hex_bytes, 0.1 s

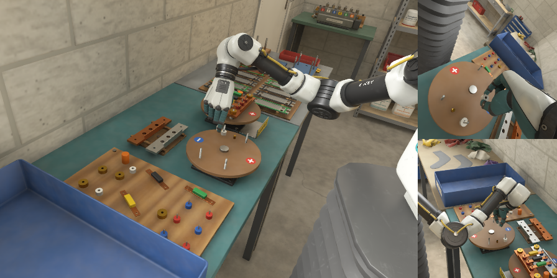R 93 485 788, 0 100 0, -21 0 -98, 5, tips 15 33 124, 16 60 125, 7 45 63, -10 42 56, -22 42 51. Base. Camera 598, 7 56 82, 99 -12 0

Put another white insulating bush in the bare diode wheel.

8E176D7CF8027F6773FFF800800800800800800800800800800800800800800800800800800
